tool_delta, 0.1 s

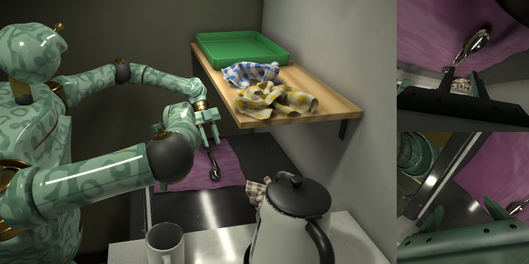R -83 600 808, -14 99 8, 47 -1 88, 93. L 41 622 1041, 29 76 -58, 90 -1 44, 37. Base. Camera 679, -1 48 87, 100 1 0

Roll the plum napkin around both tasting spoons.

R498513507498502515495 L503503498499502499500 B500500500
